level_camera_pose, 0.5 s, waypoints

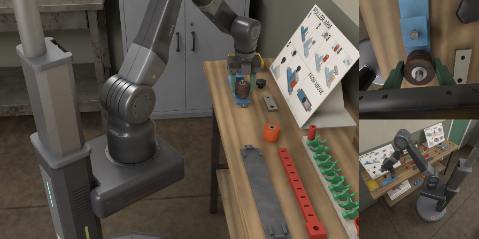R 210 839 1420, 0 100 0, 100 0 7, 53. Base. Camera 888, -1 56 83, 100 2 0
R552710605500600500600500507053 B500500500

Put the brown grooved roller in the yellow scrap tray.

R552705605500600500600500507040
